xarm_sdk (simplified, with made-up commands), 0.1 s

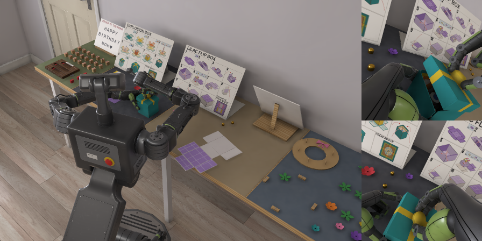R 535 70 118, 7 26 -96, 94 -33 -2, 20, tips 15 30 124, 24 65 125, 6 65 125, -11 43 56, -22 42 51. L 548 106 42, -26 -87 -42, -96 28 0, 86, tips 15 3 125, 24 -98 126, 6 -97 126, -10 -41 65, -21 -40 58. Base. Camera -993 -746 1340, 72 29 -63, 37 -93 -1
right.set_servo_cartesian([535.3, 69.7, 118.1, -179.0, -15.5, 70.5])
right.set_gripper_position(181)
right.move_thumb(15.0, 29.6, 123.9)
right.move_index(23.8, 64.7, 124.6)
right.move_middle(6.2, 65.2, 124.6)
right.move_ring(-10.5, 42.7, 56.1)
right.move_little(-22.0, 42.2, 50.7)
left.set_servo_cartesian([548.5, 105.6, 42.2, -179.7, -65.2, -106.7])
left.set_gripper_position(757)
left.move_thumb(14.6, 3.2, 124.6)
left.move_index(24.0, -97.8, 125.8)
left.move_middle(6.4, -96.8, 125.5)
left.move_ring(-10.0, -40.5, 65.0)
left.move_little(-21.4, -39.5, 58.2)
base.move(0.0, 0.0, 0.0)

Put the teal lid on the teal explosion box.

right.set_servo_cartesian([536.1, 72.1, 116.7, -179.6, -13.0, 70.2])
right.set_gripper_position(52)
right.move_thumb(16.6, 47.1, 118.6)
right.move_index(22.5, 57.8, 122.4)
right.move_middle(5.9, 54.7, 120.7)
right.move_ring(-10.8, 43.0, 56.1)
right.move_little(-21.2, 41.4, 51.3)
left.set_servo_cartesian([548.5, 105.7, 42.2, -179.7, -65.2, -106.7])
left.set_gripper_position(754)
left.move_thumb(15.1, 2.6, 125.2)
left.move_index(24.0, -97.4, 126.0)
left.move_middle(6.3, -97.1, 125.5)
left.move_ring(-10.0, -40.6, 65.1)
left.move_little(-20.6, -39.6, 57.5)
base.move(0.1, 0.0, 0.0)
